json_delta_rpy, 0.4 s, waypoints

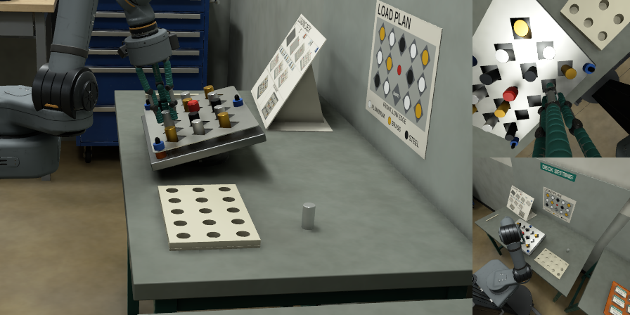R 403 158 948, 26 -1 -96, -12 -99 -3, 24. Base. Camera 222 -1640 1483, 18 93 -33, 98 -18 5

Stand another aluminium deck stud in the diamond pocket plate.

{"arm": {"position": {"x": 3.0, "y": -0.5, "z": -20.9}, "rotation": {"roll": 0.1, "pitch": -0.1, "yaw": 0.0}, "grip": 0.30}}
